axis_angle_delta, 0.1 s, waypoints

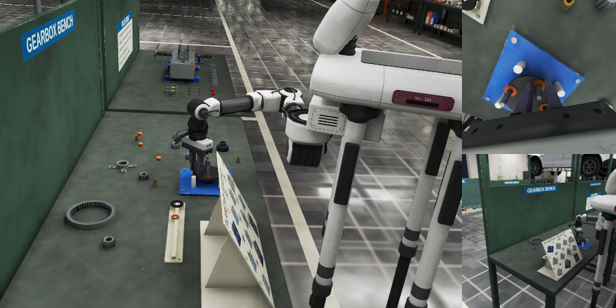R 624 -107 61, 0 0 -100, 91 -42 0, 24. Base. Camera 149 1295 786, 22 -89 -41, -96 -27 7

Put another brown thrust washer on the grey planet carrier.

position: 0.0 0.0 -0.2; rotation: 0.38 0.92 -0.13 0.2; gripper: 2.9
base: 0.0 0.0 0.0
